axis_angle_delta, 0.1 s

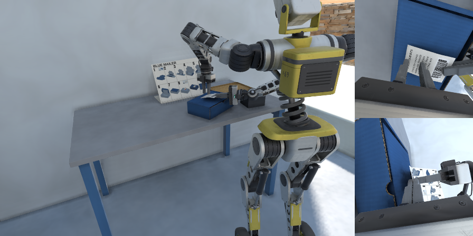R 425 235 106, 38 92 -7, 3 6 100, 0. L 484 293 116, 0 0 -100, -75 -67 0, 26. Base. Camera -852 523 575, 91 -2 -42, -6 -99 -8

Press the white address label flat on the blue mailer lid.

right position: 0.0 0.0 -0.7; rotation: -0.93 0.02 -0.37 0.1; gripper: 0.0
left position: 0.0 0.0 -2.1; rotation: -0.26 -0.97 -0.01 0.3
base: 0.0 0.0 0.0
